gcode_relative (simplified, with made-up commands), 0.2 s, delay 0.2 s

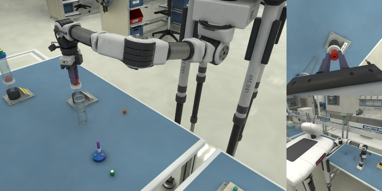R 544 -482 126, 0 1 -100, -89 -45 -1, 25. Base. Camera 1116 260 642, -69 -46 -56, -56 83 1

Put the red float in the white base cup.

G91 G1 X0.2 Y-0.1 Z0.1 A0.0 B0.0 C0.0 S40.7
